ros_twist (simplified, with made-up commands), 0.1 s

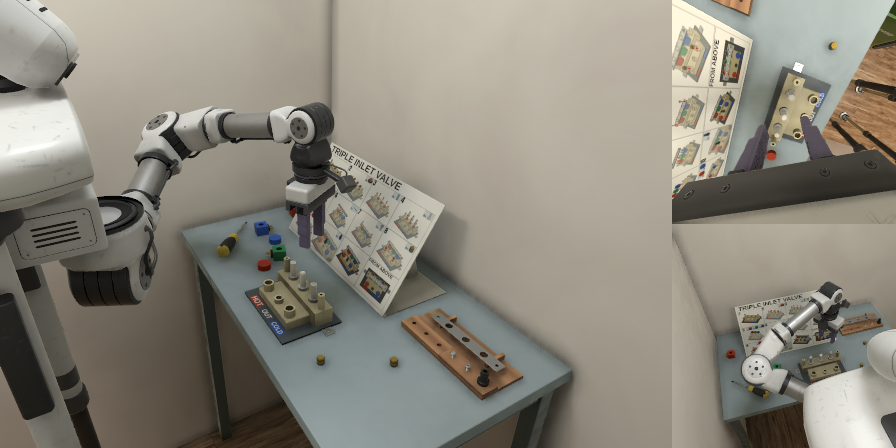R 601 -14 178, -1 -1 -100, -84 -54 1, 45. Base. Camera 208 -750 646, 46 75 -47, 86 -51 1

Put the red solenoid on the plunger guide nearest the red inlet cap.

twist: {linear: {x: 0.077, y: 0.188, z: 0.127}, angular: {x: -0.02, y: 0.01, z: 0.43}}
gripper: {position: 0.045}
cmd_vel: {linear: {x: 0.000, y: 0.000}, angular: {z: 0.00}}
